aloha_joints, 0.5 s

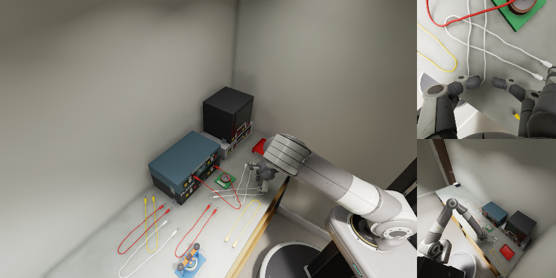R joints 21 60 -56 123 77 60 -57, 261 -429 49, 19 -9 -98, -17 -98 6, 21, tips 0 -23 158, 30 124 157, 0 21 160, -30 122 159. Torso joints 820. Base. Camera 671 211 1017, -15 -73 -67, -98 20 -1
[0.374, 1.043, -0.978, 2.154, 1.340, 1.050, -1.002, 0.14, 0.000, -0.023, 0.158, 0.030, 0.124, 0.157, 0.000, 0.021, 0.160, -0.030, 0.122, 0.159, 0.820, 0.000, 0.000, 0.000]

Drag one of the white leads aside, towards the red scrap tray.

[0.402, 1.119, -0.923, 2.130, 1.436, 1.043, -1.050, 0.14, 0.000, -0.024, 0.158, 0.030, 0.124, 0.157, 0.000, 0.021, 0.160, -0.030, 0.125, 0.156, 0.819, 0.000, 0.000, 0.000]
